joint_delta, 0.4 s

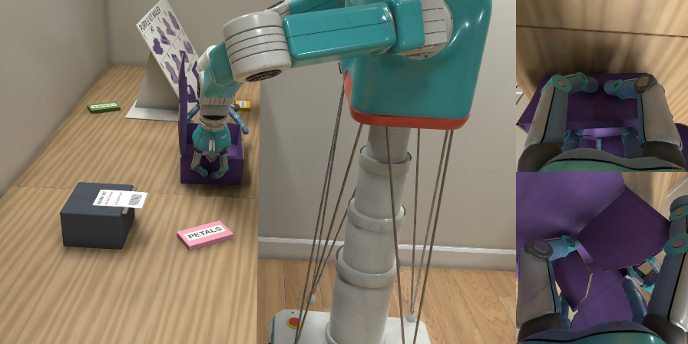R joints 52 39 -69 86 -70 44 116, 437 -43 842, -9 77 -64, -5 64 77, 74, tips 0 -39 123, 86 0 116, 0 48 123, -71 0 123. L joints 79 49 -101 107 -103 48 129, 419 158 834, 7 -19 -98, 63 77 -10, 11, tips 0 13 118, 15 0 119, 0 -12 118, -12 0 119. Torso joints 480. Base. Camera 282 1343 1433, 2 -89 -45, -100 -5 6

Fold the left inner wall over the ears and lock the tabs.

R496497499494499501490517t500483500i500500501m500500500r508500502 L487520509507502469483489t500493496i478498486m501519486r519498486 B500500500
